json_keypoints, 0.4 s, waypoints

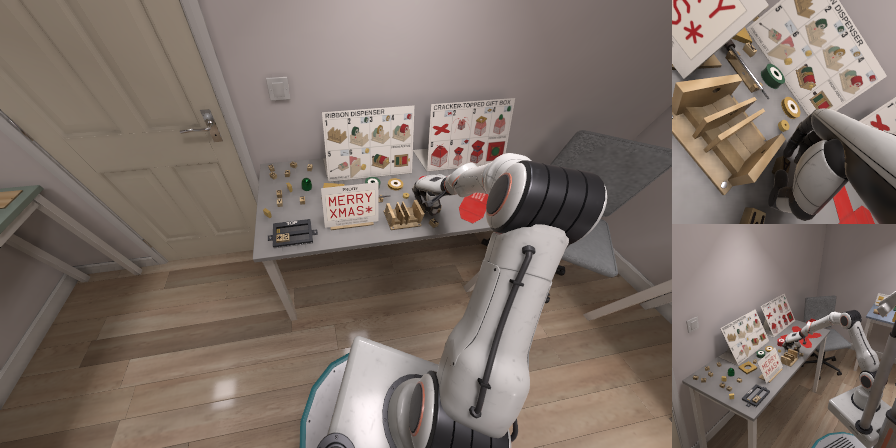R 778 47 15, 14 -15 -98, 75 66 0, 13, tips 24 41 154, 25 90 156, 9 62 105, -14 57 94, -31 55 85. Base. Camera 15 181 722, 60 21 -77, 33 -95 0
{"arm": {"points": [761.3, 65.6, 132.6, 765.2, 36.2, 15.1, 790.2, 58.2, 15.2], "thumb": [24.1, 41.2, 154.5], "index": [24.7, 89.7, 156.5], "middle": [8.8, 62.0, 105.0], "ring": [-14.1, 56.9, 93.6], "little": [-30.5, 55.5, 84.7]}, "base": [0.0, 0.0, 0.000]}

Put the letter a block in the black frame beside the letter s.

{"arm": {"points": [761.3, 65.6, 132.5, 770.2, 40.5, 15.1, 785.2, 53.8, 15.1], "thumb": [25.1, 45.1, 153.5], "index": [25.1, 85.3, 155.2], "middle": [9.1, 62.0, 104.7], "ring": [-13.8, 57.3, 92.9], "little": [-30.0, 55.6, 83.8]}}
